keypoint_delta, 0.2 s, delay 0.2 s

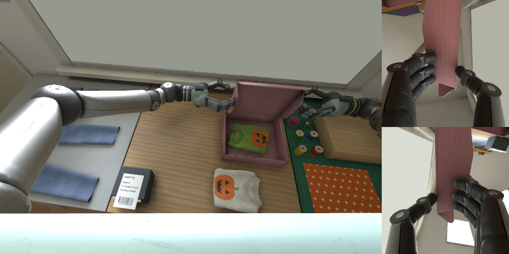R 405 481 422, -99 0 17, -16 29 -94, 26, tips 0 -23 144, 23 23 146, 0 20 146, -23 22 146. L 147 484 449, 100 -1 -8, 7 -27 96, 33, tips 0 26 145, 23 -23 146, 0 -25 146, -23 -24 147. Base. Head 0 57. Camera 703, 0 84 54, 100 0 0

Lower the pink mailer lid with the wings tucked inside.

R495505489490503474503523469t500498501i500500501m500504501r500502501 L503505488500507459489518480t500494499i500502500m500501500r500503499 B500500500
